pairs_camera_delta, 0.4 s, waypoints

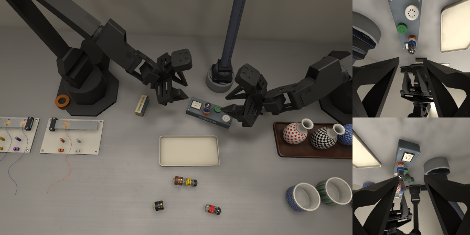R 29 -83 728, 67 27 69, -5 -91 40, 43. L 147 -42 703, -65 3 76, -43 81 -40, 42. Camera 734, 5 -44 -90

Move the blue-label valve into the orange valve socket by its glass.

R: position x=-7 y=-4 z=-9 rotation rx=-1.1 ry=-0.5 rz=-0.7 | L: position x=+8 y=-2 z=-10 rotation rx=-0.2 ry=+0.2 rz=+0.1
